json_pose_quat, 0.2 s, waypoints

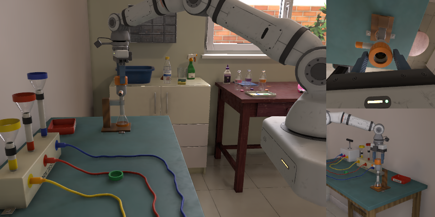R 657 -407 213, 0 0 -100, 35 -94 0, 59. Camera 420 706 398, 5 -96 -26, -100 -6 1
{"arm": {"position": [0.657, -0.407, 0.213], "rotation": [0.000, -0.984, -0.178, 0.001], "gripper": 0.059}}

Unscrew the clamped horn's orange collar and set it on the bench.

{"arm": {"position": [0.658, -0.407, 0.213], "rotation": [-0.001, -0.982, 0.190, -0.003]}}
